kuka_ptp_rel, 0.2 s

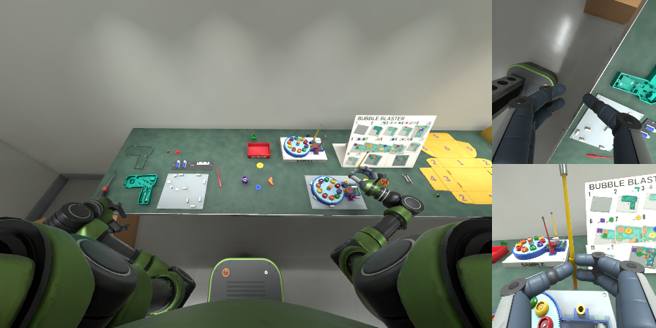R joints 58 16 76 82 -103 8, 554 -544 897, 98 8 -19, 8 -100 0, 1, tips 0 -9 129, 12 9 131, -12 9 131. L joints 58 -6 138 24 -98 153, 296 481 914, 0 0 -100, 94 34 0, 25, tips 0 22 146, 12 -21 147, -12 -21 147. Torso joints 569. Base. Head 0 54. Camera 105 -1 1565, 58 0 -81, 0 -100 0

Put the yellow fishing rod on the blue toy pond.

R: PTP_REL {A1 0.19, A2 0.12, A3 -4.92, A4 -1.42, A5 1.07, A6 -5.17}
R: GRIP(0.0)
L: PTP_REL {A1 -0.05, A2 -0.01, A3 0.03, A4 -0.04, A5 0.00, A6 0.03}
